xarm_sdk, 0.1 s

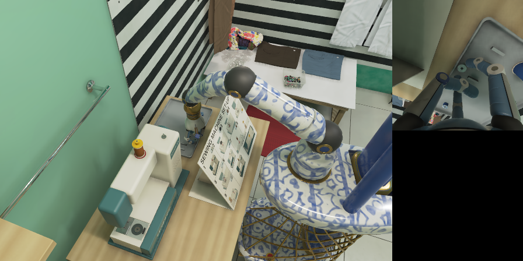R 503 -182 33, -10 3 -99, 96 -26 -10, 38, tips 0 29 102, 23 13 146, -23 13 147. Base. Camera 391 650 1102, 9 -63 -77, -99 -13 -1
arm.set_servo_cartesian([502.7, -181.7, 32.9, -174.0, -0.2, 75.1])
arm.set_gripper_position(229)
arm.move_thumb(0.0, 28.6, 102.2)
arm.move_index(23.0, 13.3, 146.5)
arm.move_middle(-22.7, 12.9, 146.7)
base.move(0.0, 0.0, 0.0)

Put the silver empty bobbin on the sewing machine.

arm.set_servo_cartesian([502.9, -181.7, 27.7, -174.0, -0.2, 75.1])
arm.set_gripper_position(231)
arm.move_thumb(0.0, 28.5, 101.8)
arm.move_index(23.5, 13.2, 146.7)
arm.move_middle(-22.9, 13.8, 147.5)
